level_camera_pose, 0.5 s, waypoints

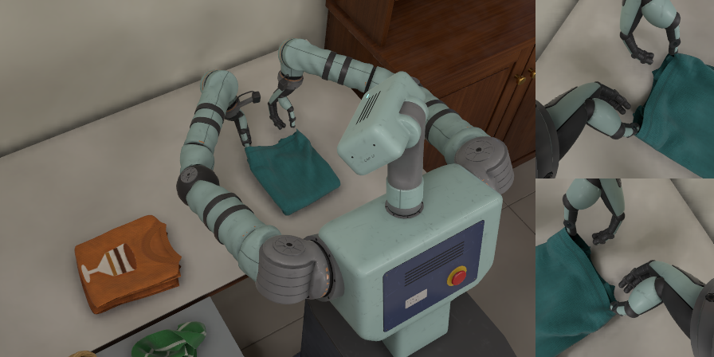R 59 1281 1132, 32 78 -54, -69 58 43, 28, tips 12 19 104, 18 60 105, 3 60 105. L -43 1281 1068, 31 78 -54, 4 -58 -81, 28, tips 12 -19 104, 18 -60 105, 3 -60 106. Base. Camera 1331, 1 80 60, 100 -1 0
R515820533532578446431558543028t500500500i500500500m500500500 L489820517531578446504442419028t500500500i500500500m500500500 B500500500

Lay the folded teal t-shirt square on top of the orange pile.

R513817536527584453428550548039t500494500i500505500m500505500 L487817520528584453506449414039t500506500i500495500m500495500
